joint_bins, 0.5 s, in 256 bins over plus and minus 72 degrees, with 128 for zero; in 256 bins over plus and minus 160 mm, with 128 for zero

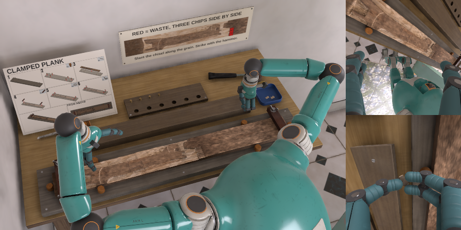R joints 97 102 -56 126 103 -88 -109, 415 -324 63, 2 -1 -100, -94 35 -3, 2, tips 0 -10 129, 12 10 130, -12 8 130. L joints 120 101 -56 94 -49 104 -46, 448 330 261, 2 -42 -91, 14 -90 42, 126, tips 0 75 145, 12 -74 147, -12 -75 147. Torso joints 336. Base. Camera -308 624 1376, 51 -39 -77, -61 -80 0

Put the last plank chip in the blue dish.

115 144 123 103 130 139 86 0 128 128 128 128 128 128 128 128 128 128 128 128 128 128 128 128 255 128 128 128 128 128 128 128 128 128 128 128 128 128
